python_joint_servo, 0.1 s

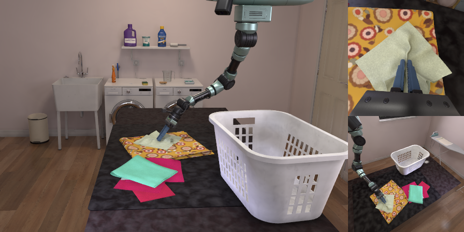R joints 80 33 -110 81 -156 37 14, 517 -28 975, 57 13 -81, 22 -97 0, 7. Torso joints 924. Camera 592 1817 1629, -8 -96 -27, -100 8 2
arm.servo_j([1.396, 0.581, -1.914, 1.421, -2.719, 0.645, 0.249])
arm.gripper.move(0.007)
torso.move(0.924)

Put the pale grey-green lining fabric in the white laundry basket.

arm.servo_j([1.415, 0.597, -1.921, 1.476, -2.713, 0.693, 0.257])
arm.gripper.move(0.008)
